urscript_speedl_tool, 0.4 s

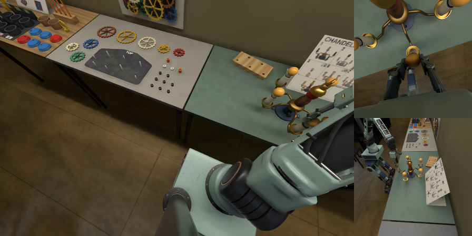R 582 500 227, 0 100 0, 88 0 -48, 42. Base. Camera 683, 0 90 44, 100 0 0

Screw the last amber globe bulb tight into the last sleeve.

speedl(in_tool([0.001, -0.001, -0.001, 0.00, 0.00, 2.09]), a=5)
rq_move(185)
set_base([0.000, 0.000, 0.000])
